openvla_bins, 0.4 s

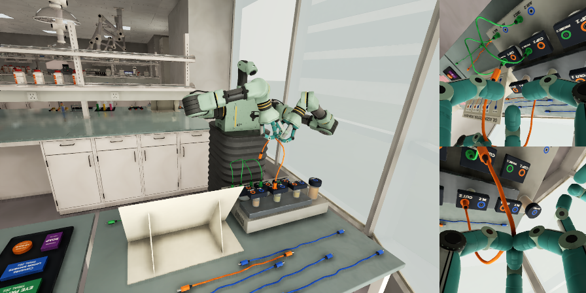R 255 -40 982, 38 84 38, 90 -43 5, 0, tips 0 -8 133, 7 4 133, -5 5 132. L 302 -33 1082, -54 83 12, 78 45 42, 23, tips 0 20 133, 17 -9 133, -17 -10 132. Base. Camera 658, 4 -94 -33

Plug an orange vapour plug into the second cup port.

148 120 131 128 128 128 22 128 128 128 128 128 128 128 128 128 128 128 128 128 128 128 41 128 128 128 128 128 128 128 128 128 128 128 128
